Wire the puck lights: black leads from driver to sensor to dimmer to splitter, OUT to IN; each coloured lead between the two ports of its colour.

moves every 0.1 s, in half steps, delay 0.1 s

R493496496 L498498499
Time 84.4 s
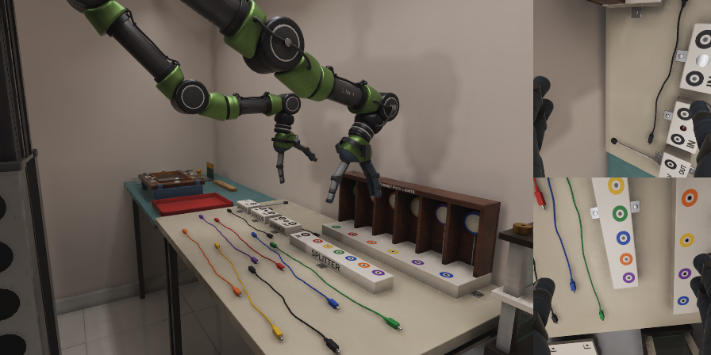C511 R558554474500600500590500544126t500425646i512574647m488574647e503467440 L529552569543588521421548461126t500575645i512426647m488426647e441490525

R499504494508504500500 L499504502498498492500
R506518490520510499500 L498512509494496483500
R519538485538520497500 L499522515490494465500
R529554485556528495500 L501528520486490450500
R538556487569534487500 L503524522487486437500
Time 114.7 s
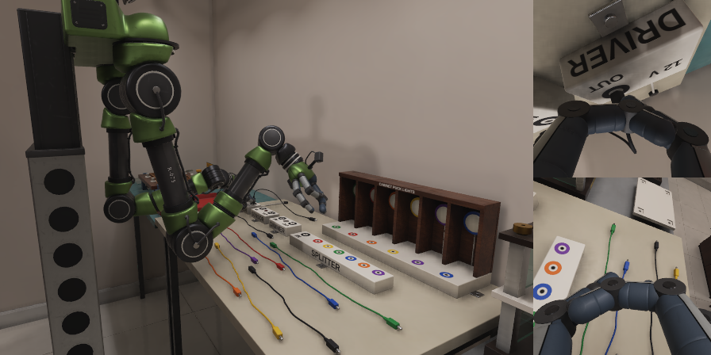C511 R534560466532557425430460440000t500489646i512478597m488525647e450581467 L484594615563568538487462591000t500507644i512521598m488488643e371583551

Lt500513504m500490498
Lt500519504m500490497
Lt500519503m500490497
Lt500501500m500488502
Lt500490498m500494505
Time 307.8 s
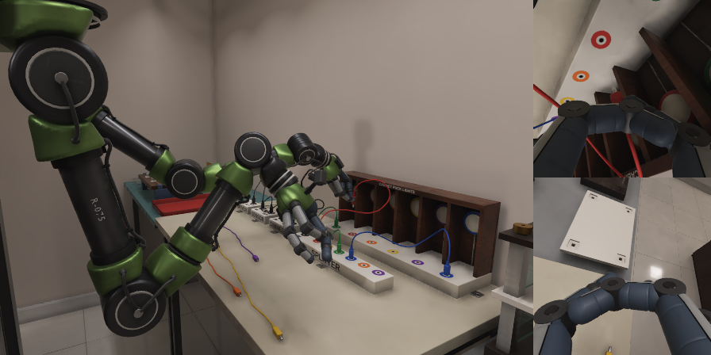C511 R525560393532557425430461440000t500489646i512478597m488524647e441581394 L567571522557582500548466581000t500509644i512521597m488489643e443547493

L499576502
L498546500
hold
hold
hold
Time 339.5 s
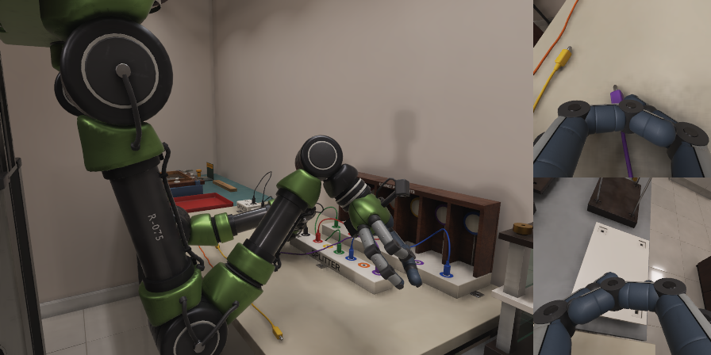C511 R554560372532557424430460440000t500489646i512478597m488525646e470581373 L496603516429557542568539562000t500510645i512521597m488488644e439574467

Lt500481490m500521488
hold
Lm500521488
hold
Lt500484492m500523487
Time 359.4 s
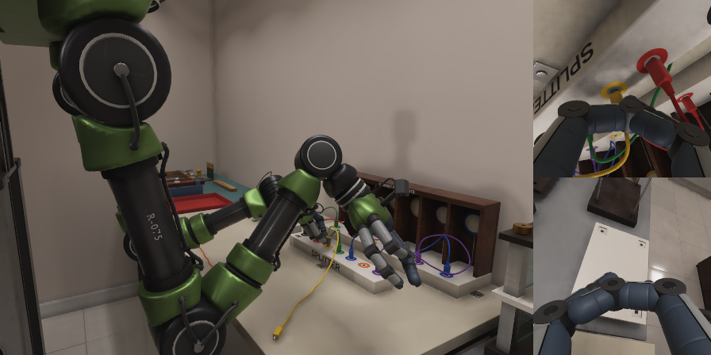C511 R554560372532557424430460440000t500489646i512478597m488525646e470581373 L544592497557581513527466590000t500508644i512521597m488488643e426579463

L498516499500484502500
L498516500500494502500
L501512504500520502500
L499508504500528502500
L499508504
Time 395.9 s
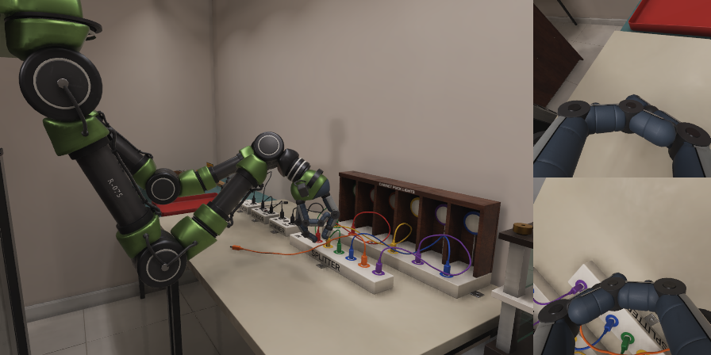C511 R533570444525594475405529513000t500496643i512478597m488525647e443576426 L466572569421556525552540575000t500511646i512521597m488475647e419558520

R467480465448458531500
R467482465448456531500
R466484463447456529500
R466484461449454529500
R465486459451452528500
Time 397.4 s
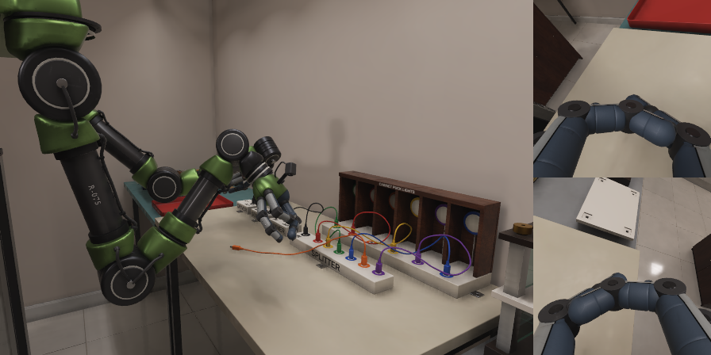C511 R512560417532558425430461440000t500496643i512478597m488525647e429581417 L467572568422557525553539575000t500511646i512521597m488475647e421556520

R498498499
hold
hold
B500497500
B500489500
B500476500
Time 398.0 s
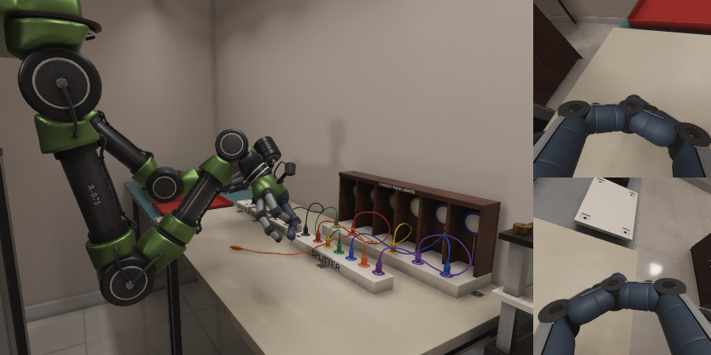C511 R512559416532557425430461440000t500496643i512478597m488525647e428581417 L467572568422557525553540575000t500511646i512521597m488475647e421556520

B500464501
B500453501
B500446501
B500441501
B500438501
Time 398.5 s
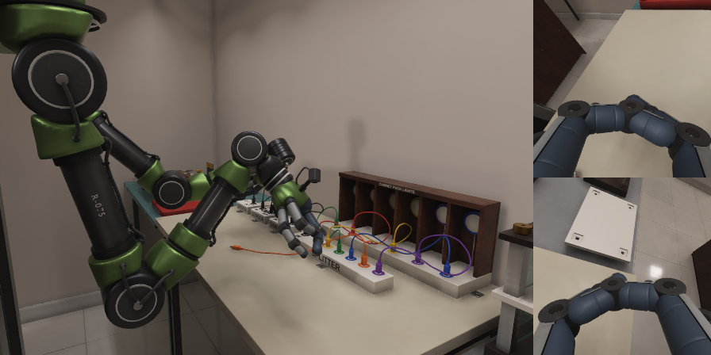C511 R524560396532558425430461440000t500496643i512478597m488525647e439581399 L479572547422557525552539575000t500511646i512521597m488475647e431556502

B500438501
B500442500
B500448500
B500455501
B500465501
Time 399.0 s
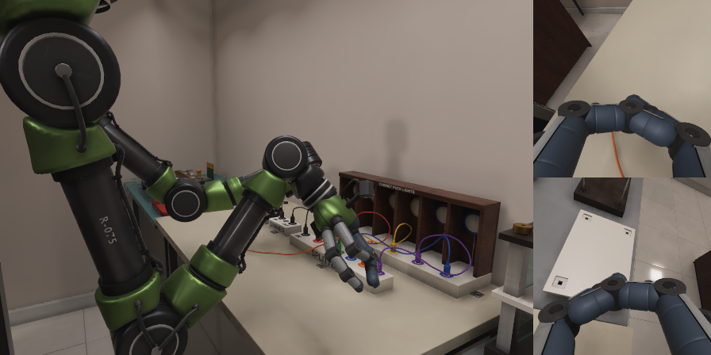C511 R540560368532558425431461440000t500496643i512478597m488525647e455581371 L495572520421557525552539576000t500511646i512521597m488475647e447556474

B499476500
B499489500
hold
hold
hold
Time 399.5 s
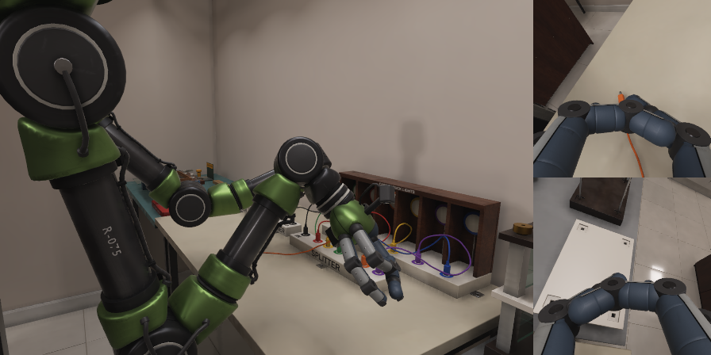C511 R544560361533558425431461440000t500496643i512478597m488525647e460581362 L498572513422557525552539576000t500511646i512521597m488475647e452557464

hold
hold
hold
hold
hold
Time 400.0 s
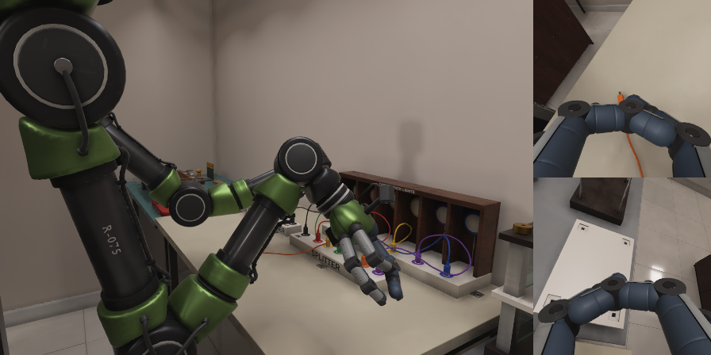C511 R544560361532558425431461440000t500496643i512478597m488525647e460581362 L498572513422557525552539576000t500511646i512521597m488475647e452556464

L491516498
L484536494
L472562486
L465580484
L463584482
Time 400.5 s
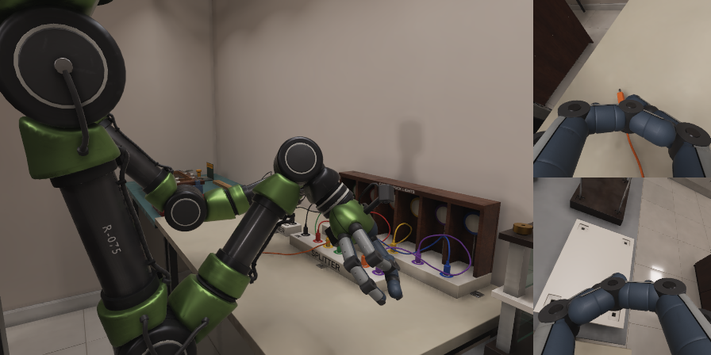C511 R544560361532558425431461440000t500496643i512478597m488525647e460581362 L495579512421557524552540576000t500511646i512521597m488475647e449559464

L467578483
L474562488500502498500
L481546490
L486528495
L493512498
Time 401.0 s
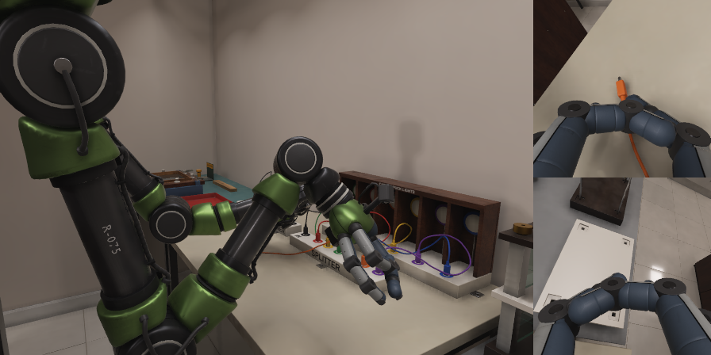C511 R544560361533558425431461440000t500496643i512478597m488525647e460581362 L490593509422557525553539575000t500511646i512521597m488475647e441566461

hold
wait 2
L490502502
L483506504
L473512509
L468516512
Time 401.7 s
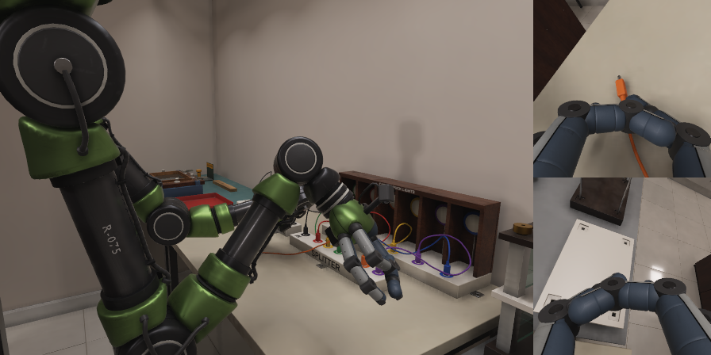C511 R544560361533558425431461440000t500496643i512478597m488525647e460581362 L488595509422557525553539575000t500511646i512521597m488475647e439567460

L464522513
L464526513
L470528511
L477528508
L486524503
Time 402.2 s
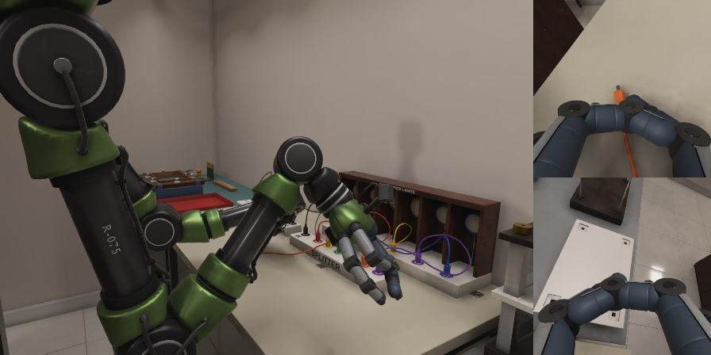C511 R544560361533558425431461440000t500496643i512478597m488525647e460581362 L482600512422558525553539575000t500511646i512521597m488475647e433571460

L492518502
L496510501
hold
hold
Lm500509500
Lm500521493
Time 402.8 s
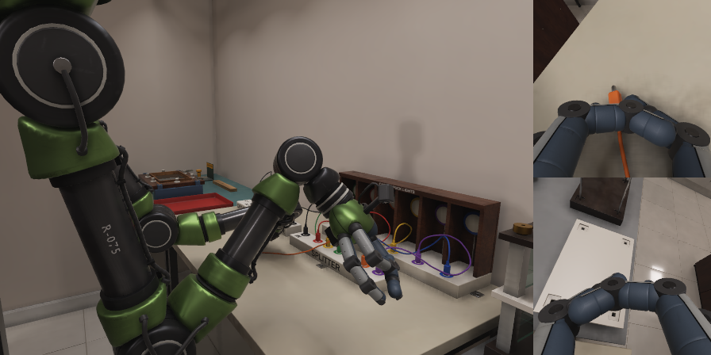C511 R544560361533558425431461440000t500496643i512478597m488525647e460581362 L480603512422557525553539575000t500510645i512521597m488475647e432571460

Lm500523491
Lt500499500m500522490
Lt500482491m500521489
Lm500521488
hold
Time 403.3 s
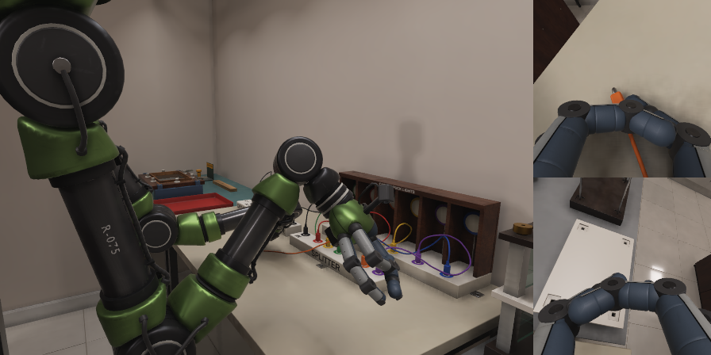C511 R544560361533558425431461440000t500496643i512478597m488525647e460581362 L480603512422557525553539575000t500510645i512521597m488489643e432571460

Lt500484492m500522488
hold
Lm500523487
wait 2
L505476497
L515446492
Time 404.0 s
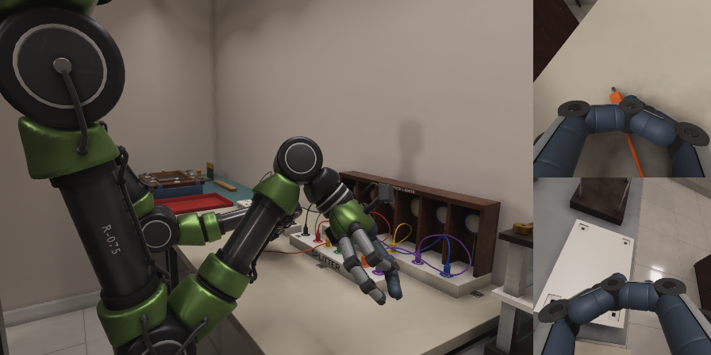C511 R544560361533558425431461440000t500496643i512478597m488525647e460581362 L480603512422557525553539575000t500508644i512521597m488488643e432572460

L532406488505498488500
L548378484511494477500
L564366484516490465500
L575368486518488456500
L584376488517488453500
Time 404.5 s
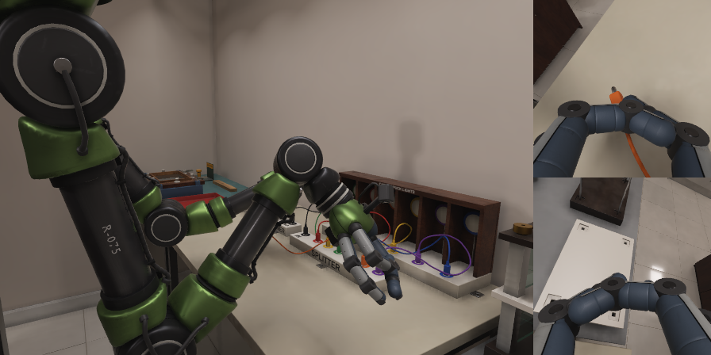C511 R544560361533557425431461440000t500496643i512478597m488525647e460581362 L490582510430566526555527579000t500508644i512521597m488488643e438568461

L588386491516488447500
L593392492515486445500
L595398493514486441500
L599406492512488439500
L603414491510490438500
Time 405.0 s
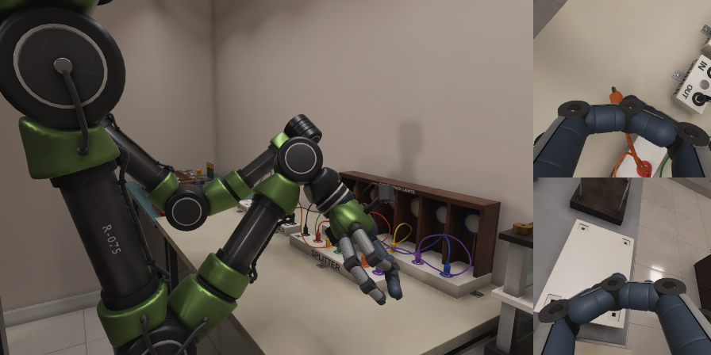C511 R544560361533558425431461440000t500496643i512478597m488525647e460581362 L510559508458586530551495586000t500508644i512521597m488488643e451558461

L607426492505492437500
L613438491503492436500
L619452490499492436500
L625464488497494437500
L629476487493496438500
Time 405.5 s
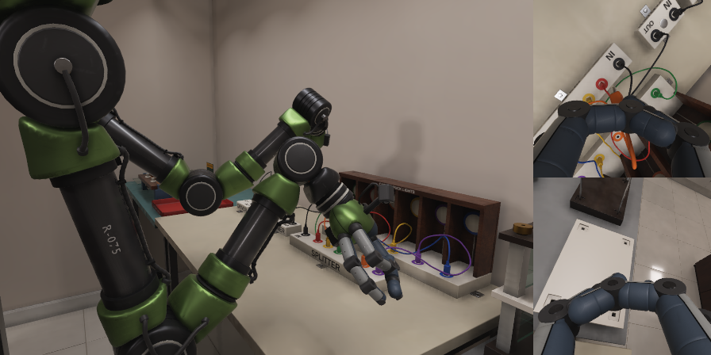C511 R544560361533558425431461440000t500496643i512478597m488525647e460581362 L536546506498595531537472588000t500508644i512521597m488488643e460549461

L633490486491498438500
L635510488490498441500
L631532489488498443500
L613570491487500448500
L589604495489502455500
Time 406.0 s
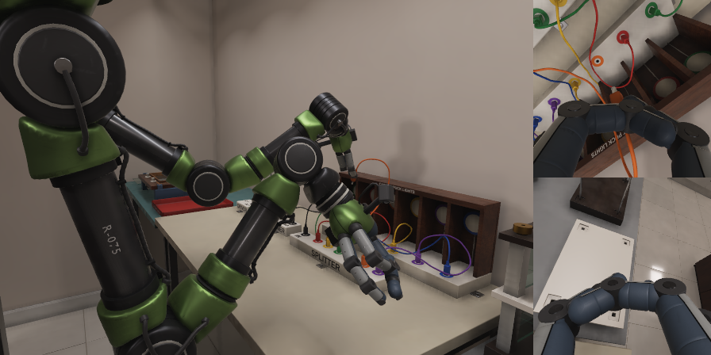C511 R544560361533558425431461440000t500496643i512478597m488525647e460581362 L565546504538589525521465591000t500508644i512521597m488488643e465543460

L560634500492502469500
L534650504496502483500
L515646504
L505632505
L501602504500500498500
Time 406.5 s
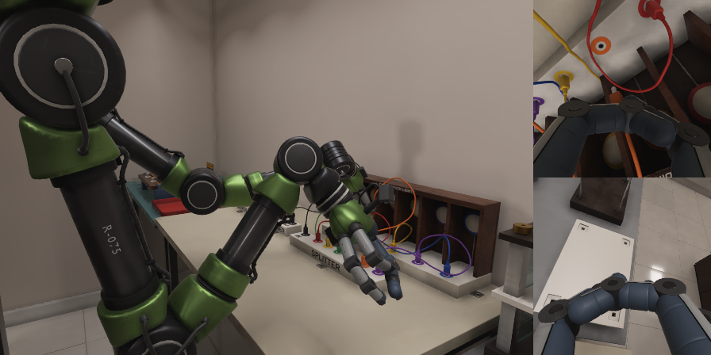C511 R544560361533558425431461440000t500496643i512478597m488525647e460581362 L577574504553582521516466593000t500508644i512521597m488488643e461548460

L499576502
L496544501
hold
hold
L498500500
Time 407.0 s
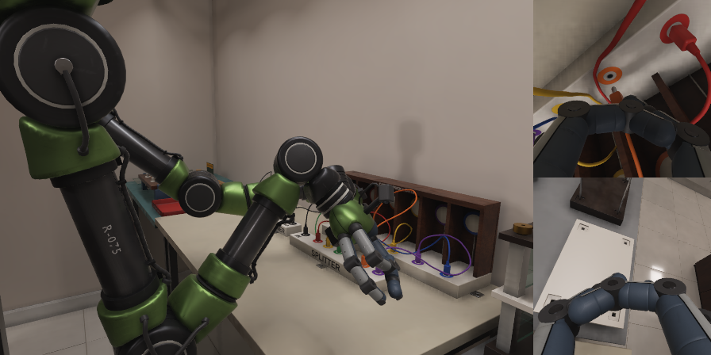C511 R544560361533558425431461440000t500496643i512478597m488525647e460581362 L578587504553582521516466593000t500508644i512521597m488488643e460549460

hold
hold
hold
L498502500
L498508500500500498500
L498514500499500496500
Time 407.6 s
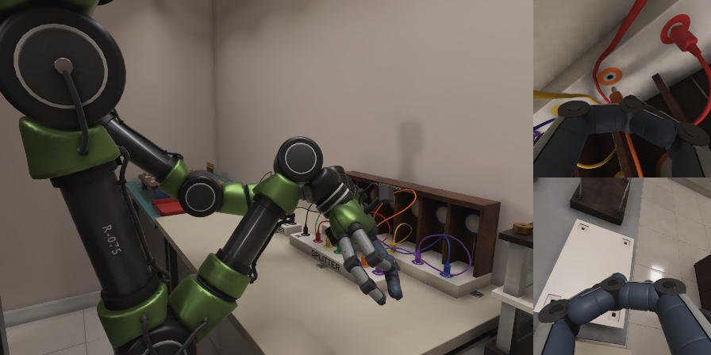C511 R544560361533558425431461440000t500496643i512478597m488525647e460581362 L578587504553582521516466593000t500508644i512521597m488488643e460549460

L496516501
L496516501499500496500
L498516499
L498516499
L498516500500504500500
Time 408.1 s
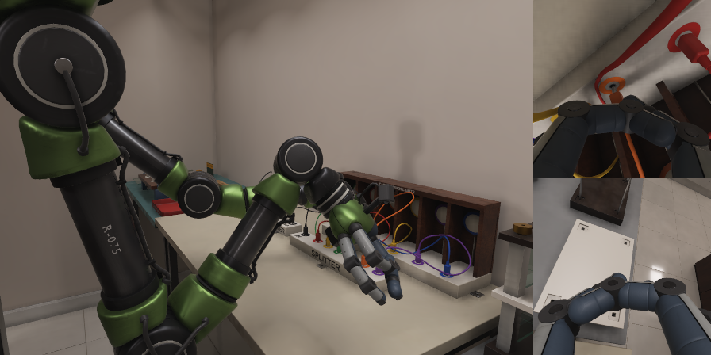C511 R544560361533558425431461440000t500496643i512478597m488525647e460581362 L578591504555581520515466593000t500508644i512521597m488488643e459550461

L497516503500522500500
L497518505500536500500
L497516503500514500500
L498514499500486500500
L498516499500494502500
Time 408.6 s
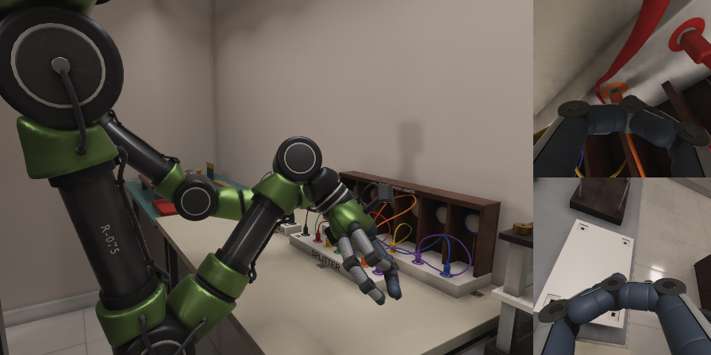C511 R544560361533558425431461440000t500496643i512478597m488525647e460581362 L578592504558581514525466591000t500508644i512521597m488489642e457552462

L499514502500516502500
L497514503500506502500
L496512499500480500500
L497508497500472500500
L497506497500480500500
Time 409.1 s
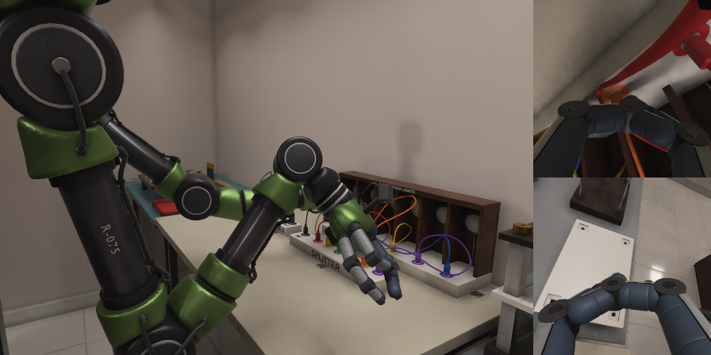C511 R544560361533557425431461440000t500496643i512478597m488525647e460581362 L578593504557581517520466592000t500508644i512521597m488489642e457552462

L498506499
hold
hold
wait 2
L498512500
L498516500
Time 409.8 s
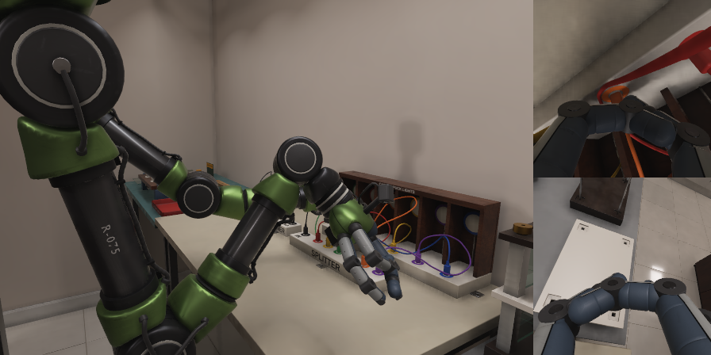C511 R544560361533558425431461440000t500496643i512478597m488525647e460581362 L578594504556580521515466593000t500508644i512521597m488489642e459550461

hold
hold
L498506500
L498496500
L498494500
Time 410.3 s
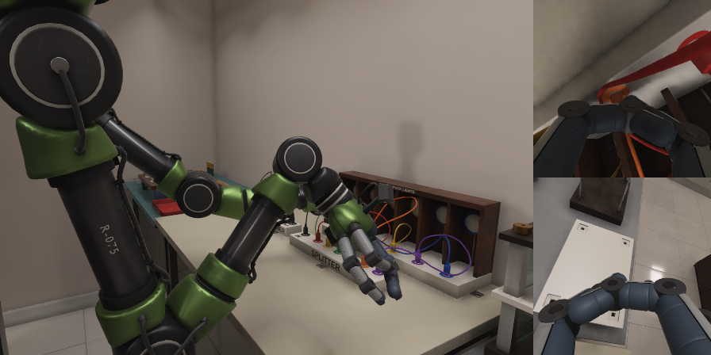C511 R544560361533558425431461440000t500496643i512478597m488525647e460581362 L578594504556580521515466593000t500508644i512521597m488489642e459550461

hold
hold
hold
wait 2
Lt500505502m500488498
Lt500507503m500490497
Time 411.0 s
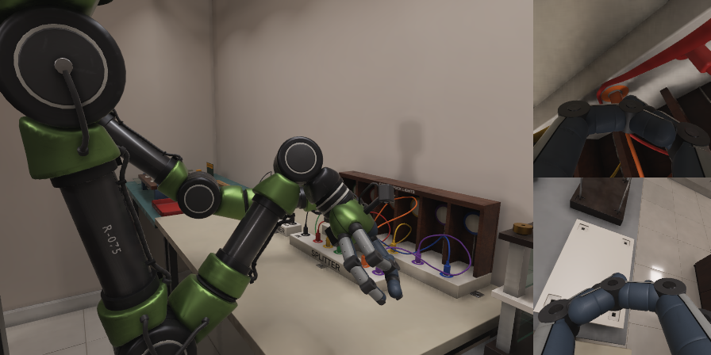C511 R544560361533558425431461440000t500496643i512478597m488525647e460581362 L578593504555581521515466593000t500508644i512521597m488488643e459550460

Lt500509504m500490497
Lt500506503m500486499
Lt500499500m500493504
Lt500495498m500499504
Lm500504504
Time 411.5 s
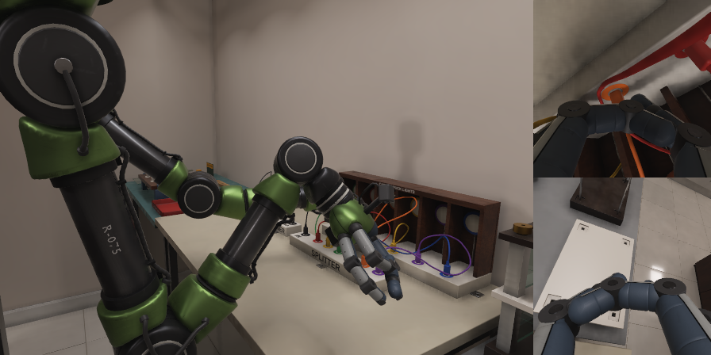C511 R544560361532558425431461440000t500496643i512478597m488525647e460581362 L578593504555581521515466593001t500515648i512521597m488473642e459550460

Lm500503503
Lm500501503
hold
Lm500500501
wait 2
L481478498
L464454496
